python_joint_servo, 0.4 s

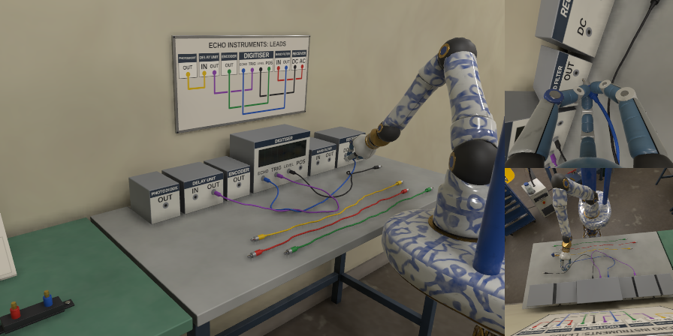R joints 50 41 25 114 1 -25 158, 619 -275 955, 77 -26 -58, -56 17 -81, 5, tips 0 -6 145, 11 4 146, -12 4 146. Torso joints 568. Base. Camera -330 1025 1435, 72 -61 -33, -64 -77 2
arm.servo_j([0.877, 0.720, 0.441, 1.982, 0.018, -0.429, 2.750])
arm.gripper.move(0.005)
arm.move_thumb(0.000, -0.006, 0.145)
arm.move_index(0.011, 0.004, 0.146)
arm.move_middle(-0.012, 0.004, 0.146)
torso.move(0.568)
base.move(0.000, 0.000, 0.000)

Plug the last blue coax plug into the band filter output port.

arm.servo_j([1.133, 0.979, 0.725, 1.778, -0.298, -0.230, 2.611])
arm.gripper.move(0.000)
arm.move_thumb(0.000, 0.003, 0.140)
arm.move_index(-0.009, -0.004, 0.133)
arm.move_middle(0.009, -0.003, 0.133)
torso.move(0.567)
